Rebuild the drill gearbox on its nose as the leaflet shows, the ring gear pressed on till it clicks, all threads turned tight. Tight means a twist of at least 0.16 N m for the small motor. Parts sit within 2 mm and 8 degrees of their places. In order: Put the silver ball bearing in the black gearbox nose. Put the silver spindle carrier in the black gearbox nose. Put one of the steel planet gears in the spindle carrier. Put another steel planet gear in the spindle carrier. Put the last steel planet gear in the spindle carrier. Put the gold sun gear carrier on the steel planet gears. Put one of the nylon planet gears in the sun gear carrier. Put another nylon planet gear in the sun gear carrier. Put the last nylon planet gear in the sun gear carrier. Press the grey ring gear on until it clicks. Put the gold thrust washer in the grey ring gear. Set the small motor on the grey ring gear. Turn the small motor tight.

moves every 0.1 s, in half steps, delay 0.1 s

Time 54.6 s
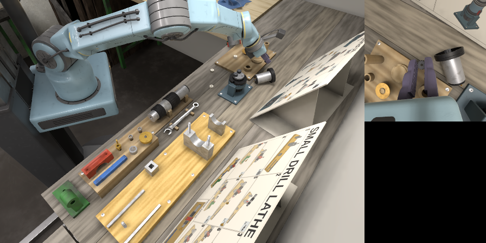C551 R575644442567575502500502400014e486570393

R428462443499540502500e458426497
R428466441500538500500e456430500
R425470440499538498500e454432500
R425474438499534498500e454440498
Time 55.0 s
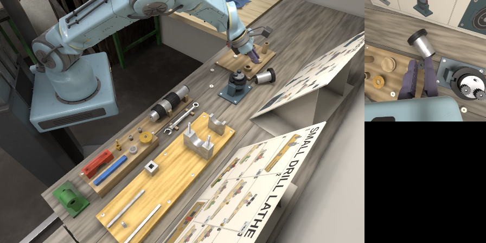C551 R557634428563575481469501405014e474550391

R431484440498528499500e457450495
R449500452498520499500e473472493
R470514467499512498500
R487516483
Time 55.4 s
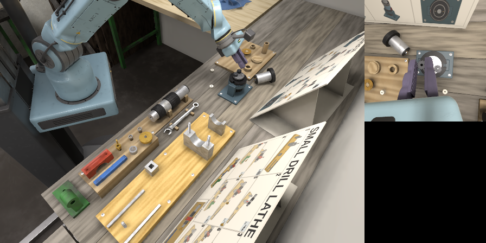C551 R544632416560573468453501412014e468543389

R496506493
hold
hold
hold
R504502499
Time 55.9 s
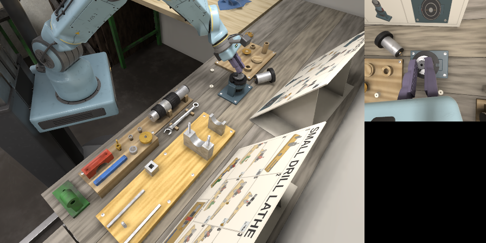C551 R543634415560573468452501412014e467543389

R507504496498500499500
R509504493
R509504493498500499500
R509506493
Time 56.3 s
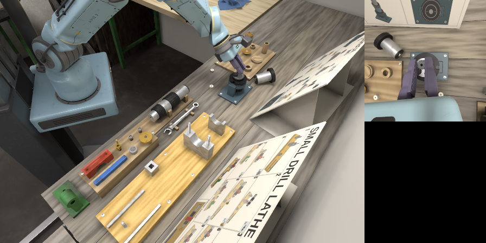C551 R545634414560573467452500412014e468544389

R505506496
R501504498
R500506500
R500510500
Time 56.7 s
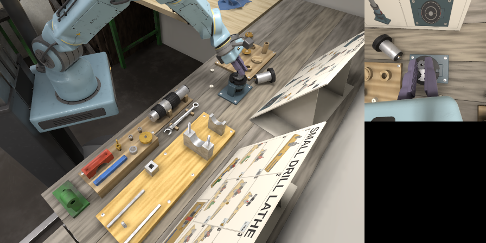C551 R546635413561572467452500412014e469545389

R500510500
R500510500
R500510500
hold
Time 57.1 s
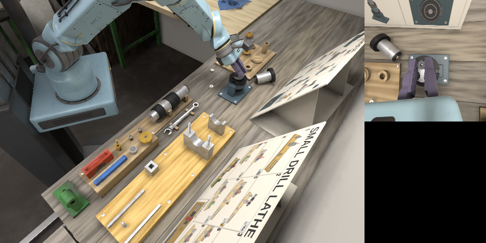C551 R546638413561572467452500413014e470547389

R500502500
hold
hold
R500502500500500500534
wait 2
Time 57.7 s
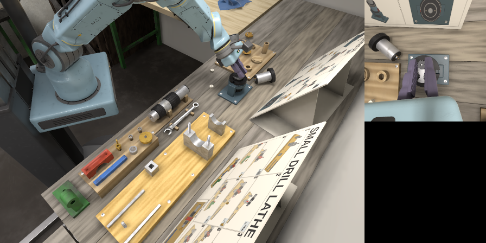C551 R546638413561572467452500412016e471547389

hold
hold
hold
R500496500
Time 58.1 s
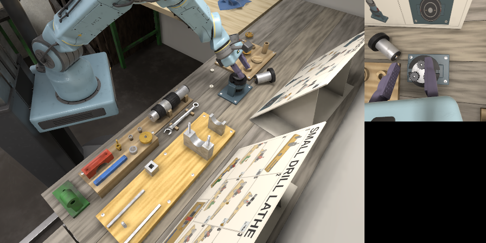C551 R546638413561572467452500412048e471547389

R499486498
R501476504
R504470524500498500500e493488510
R508472550e500492523
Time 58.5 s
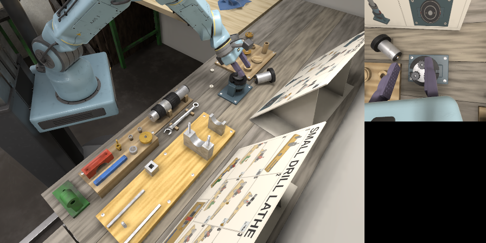C551 R546636413561572466452500412048e469545389

R513482575500496500500e513502540
R518492595500492500500e525512551
R520502600500490500500e530520554
R518506603500490500500e530526556
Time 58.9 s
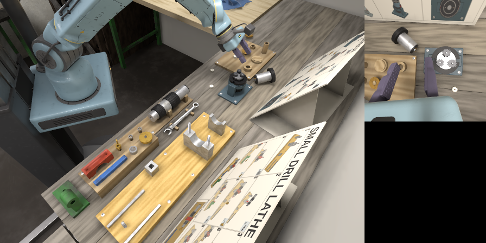C551 R549631431562572470456500410048e473546400

R519512605501490502500e531530558
R521514604501490502500e529534560
R520516602502490499500e529538560
R520518602502488499500e527540559
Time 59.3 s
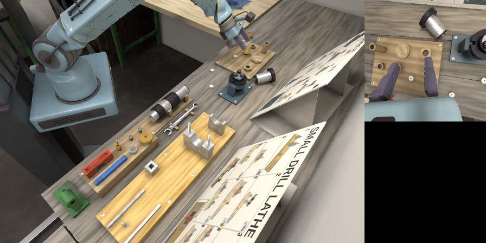C551 R553634453563573474463500407048e480554413

R520518600500488500500e523542562
R520520602500488500500e522548564
R522522600499488498500e520552565
R523522599499490498500e519558567
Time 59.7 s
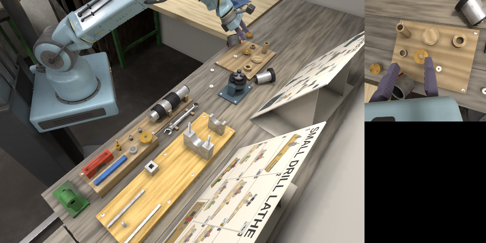C551 R557638473565573480470500405048e484561424

R523526599500490500500
R523528597502490499500
R523532591501492498500
R522534581499492498500
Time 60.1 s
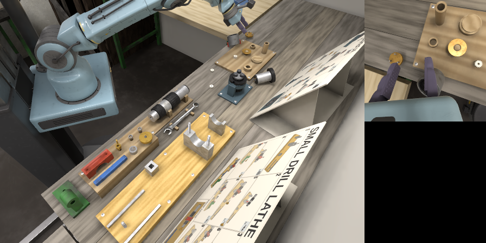C551 R562644497567573485477501403048e487578443

R521536561
R518530536
R513516515
R503504503500498500500
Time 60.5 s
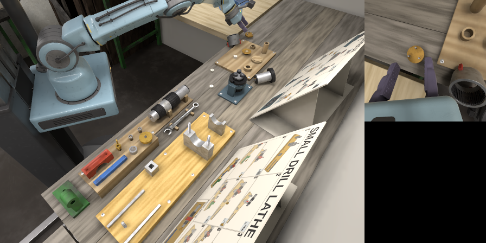C551 R567651509568573487480500402048e486589453

hold
hold
R513514496
R526528491
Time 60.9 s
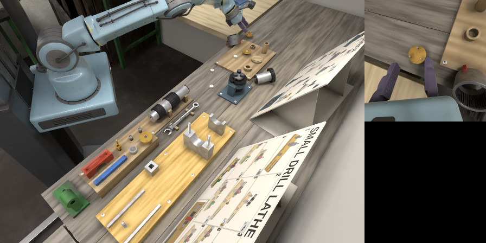C551 R567651509568572487481500402048e487590453

R527534493
R521524494
R510512497
hold
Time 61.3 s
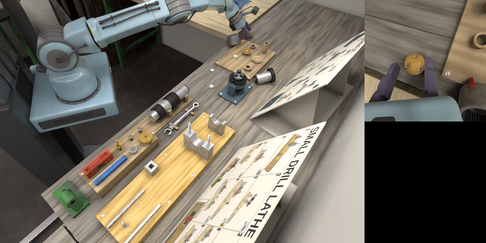C551 R572657507568573487481500402048e487596454

R500500500
hold
R500500500500500500487
hold
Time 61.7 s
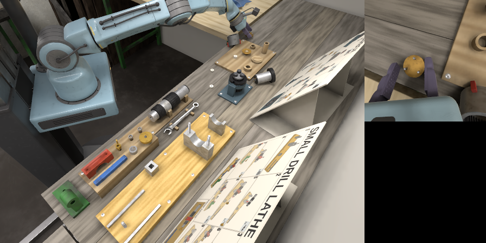C551 R572657507568573487481501402048e487596454

hold
R500500500500500500493
hold
hold
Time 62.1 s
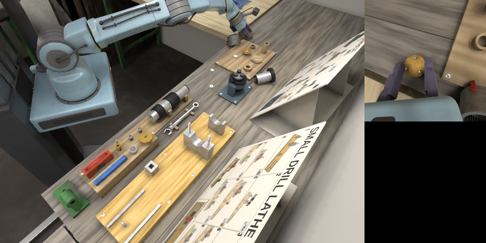C551 R572657507568573487481501402038e487596454

R502498499
R500494500
R499484498
R495470483
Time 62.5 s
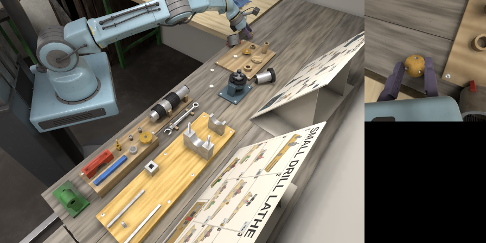C551 R572656507568572487481500402038e487595454

R489458461502502499500e509446450
R480452435e511426426
R473454418500502500500e504416416
R470460407500504500500e497420414
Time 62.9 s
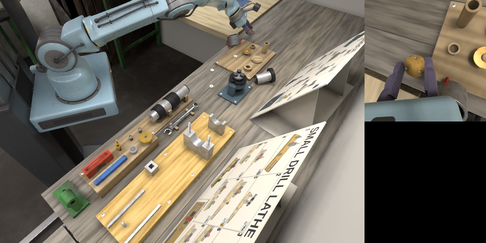C551 R568646494568572487480501402038e489580439

R468466401501506502500
R468470401
R468472399500504500500
R467474397500506500500e476440422
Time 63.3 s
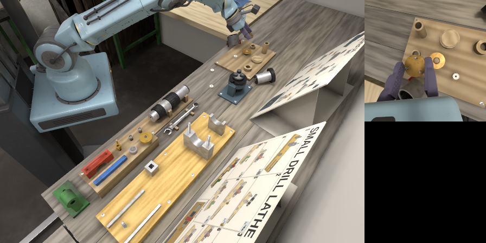C551 R561640473568572485477501403038e485564422

R469476396501506502500e474446422
R469478396501506502500e469450426
R467478397500506500500e466452429
R467480397e462456432
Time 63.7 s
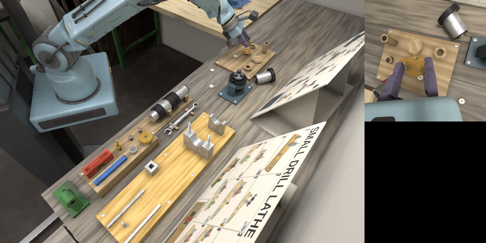C551 R555635453567573483473502404038e481555409

R469482396500504500500e458458433
R467486395500506500500e457464435
R468488399e458468437
R471492404499504502500e459474441
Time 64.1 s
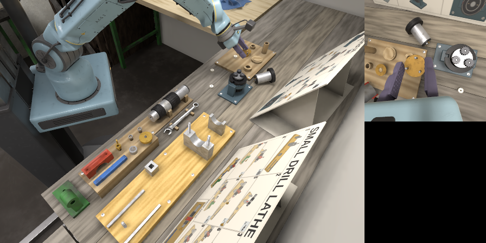C551 R548631428566572480470502405038e469545391

R473498412
R480508435500502500500
R486512456
R494510479
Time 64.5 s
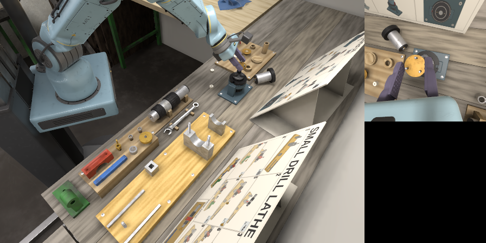C551 R543632413565573479468501405038e464542382

hold
R500500500
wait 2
R501502502
R501506502
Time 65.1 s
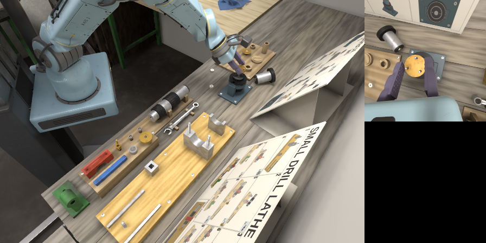C551 R543633412565573479468501405038e464542381

R500508500
R500510500
R500512500
R500512500
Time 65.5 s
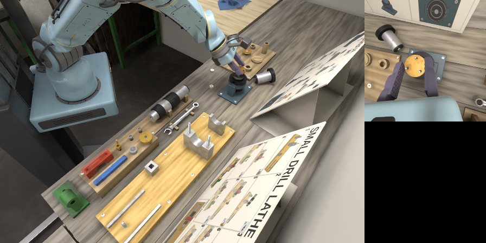C551 R543635412565573479468501405038e465544381

R498510501
R500506500
hold
hold
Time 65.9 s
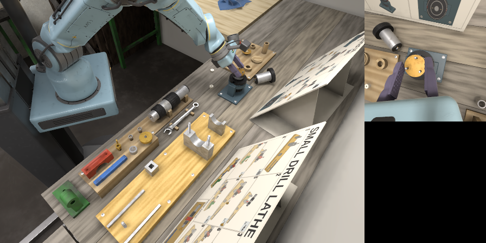C551 R543636412565573479468501405038e466545381

R499502498500500500510
R500502500500500500507
R500502500
hold
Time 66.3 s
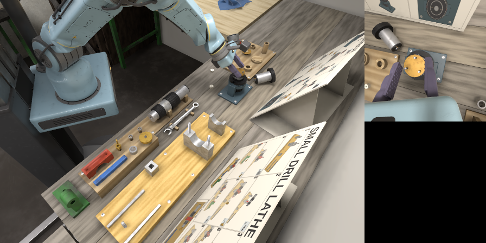C551 R543637412565573479468501405045e466545381

hold
R499488498
R498474499e485484498
R482474503501496502500
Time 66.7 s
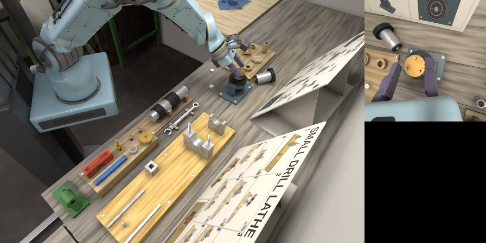C551 R543635412565573479468501405045e465544381

R463486510501492504500
R449506516500484506500
R439528521500476508500
R438542523501470510500e493510469
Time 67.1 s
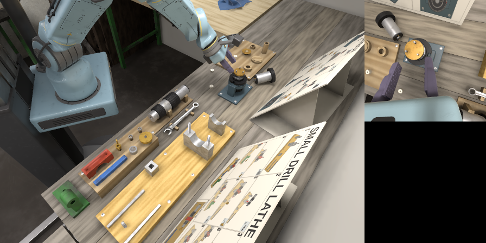C551 R534634415564575485477500403045e460539380

R440546523501470510500e499520461
R446550521503470510500
R449556518502472508500
R463554515502480506500
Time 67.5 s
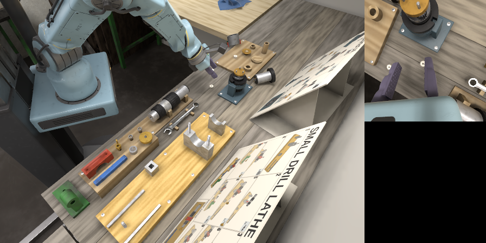C551 R520646420560580502502501400045e461545371

R478546512501488504500
R490530507
hold
R500502500
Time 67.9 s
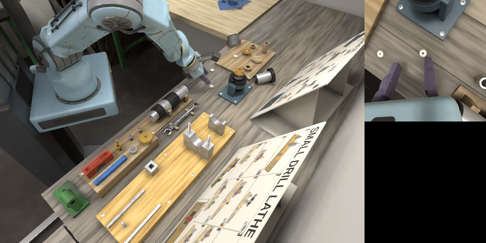C551 R517652421559581505507501400045e464551368

hold
R502502499500500500478
R510512499
R522524498
R524530497
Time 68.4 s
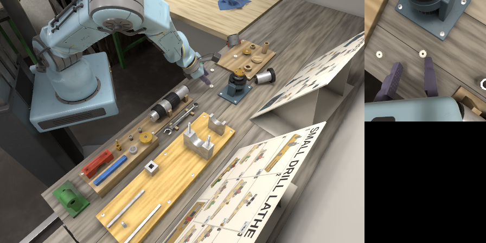C551 R518654421559581505507501400031e466554368

R520530499e521534494
R513520501e513524494
Re505510496
R500500500
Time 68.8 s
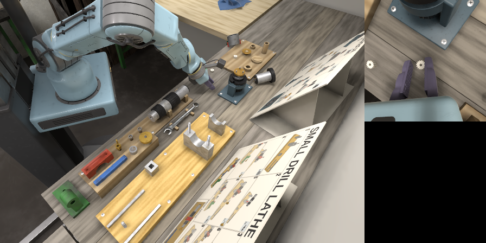C551 R522659421559581505507501400023e469559367

hold
R500500500500500500489
hold
R500500500
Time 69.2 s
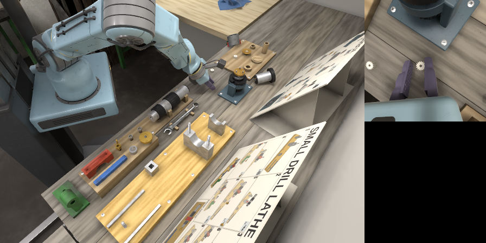C551 R522659421559581505507501400020e469559367

hold
R500500500500500500496
hold
hold
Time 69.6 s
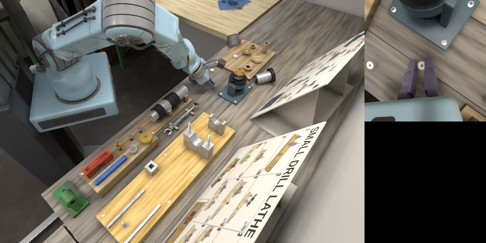C551 R522659421559581505507501400014e469559367

R500494500
R500486500
R505468496
R512448492500502500500
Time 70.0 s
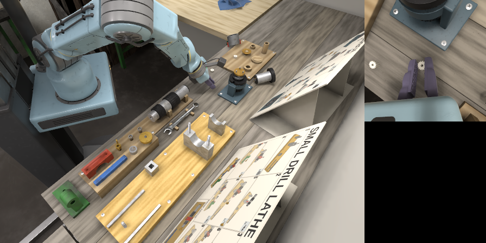C551 R523656421559581505507501400014e467555368

R526428489500504500500e461434525
R537414484500506500500e456428535
R547414481500506500500e457432539
R550422480500504500500e467446538
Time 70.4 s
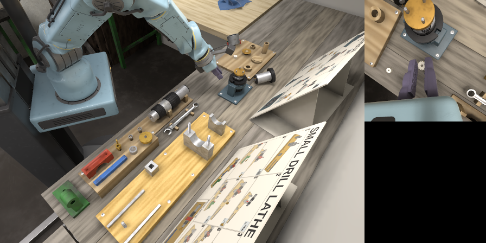C551 R529641418559581503504501400014e460544373

R548444480500504500500e481468530
R542464486e497488518
R525484493
R510496497
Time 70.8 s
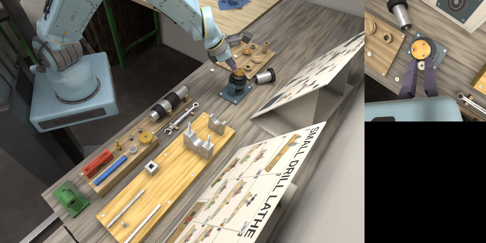C551 R539630415559581502502501400014e456536379

hold
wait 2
R502502499
R506506498
R510508499
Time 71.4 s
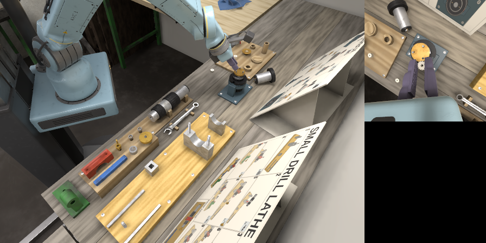C551 R539630415559580502502501400014e456536379

R510506499
R509506502
R506506500
R504506501
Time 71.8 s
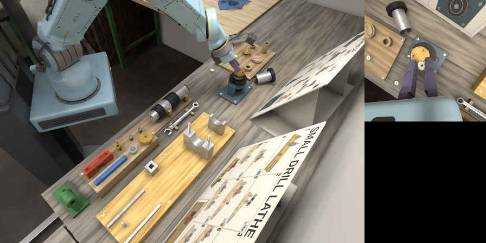C551 R541632415559581502502501400014e458538379

R502506499
R500508500
R500510500
R500510500
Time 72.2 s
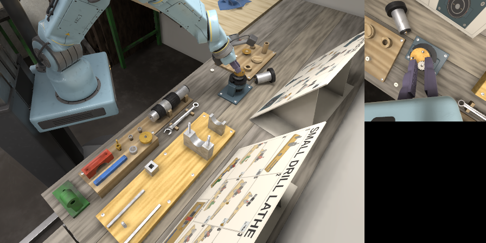C551 R541633415559580502502501400014e459539379

R500510500
hold
R500506500
hold
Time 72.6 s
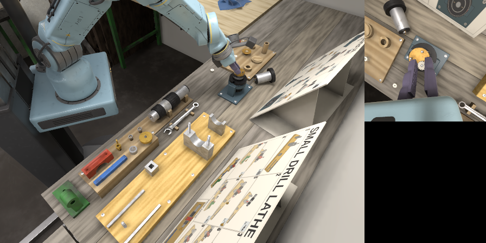C551 R542634415560580502502501400014e460540378

hold
R500500500500500500500
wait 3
R500500500500500500510
hold
hold
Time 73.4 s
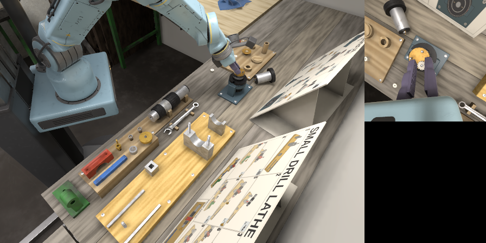C551 R541634415560580502502501400024e460540378

hold
R500498500
R501488498501500502500
R497480503
R481480520500498500500
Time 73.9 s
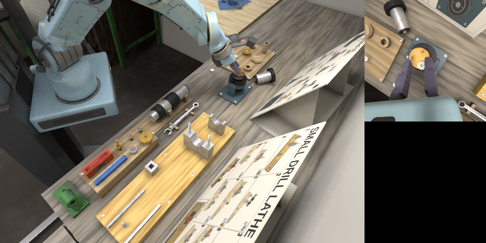C551 R542633414559581502502502400024e459538379

R466492541500494500500
R455514560500488500500e501496510
R448534573500484500500e517514501
R446548573500482500500e528528496
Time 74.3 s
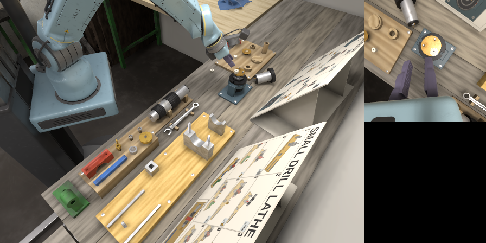C551 R533633424559581506508501400024e459537382

R446554573500480500500e538538496
R451558570499482498500e545548498
R461558561499486498500e549552503
R475554546500490500500e545552506
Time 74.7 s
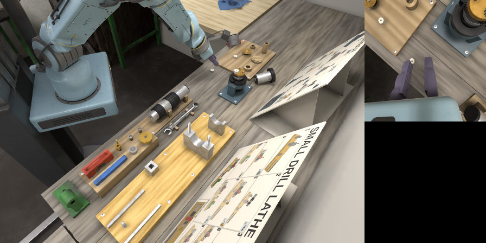C551 R522645439558580513521501402024e468547382

R489542528
R495524512500498500500
hold
R500500500
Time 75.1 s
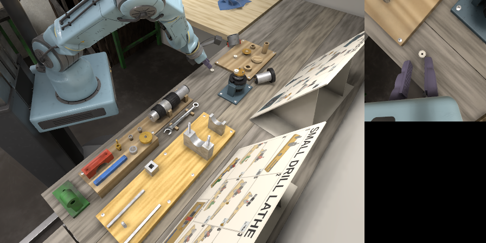C551 R520652445558580515525501403024e473553382

hold
R504506501
R513520501
R521532502
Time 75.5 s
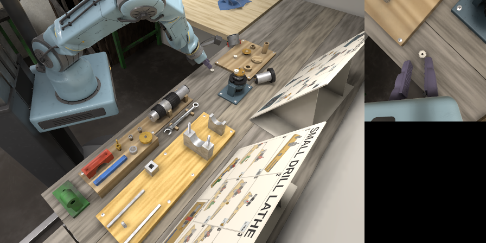C551 R520653445558580515525501403024e473553382

R524530504
R518524503
R507512502
hold
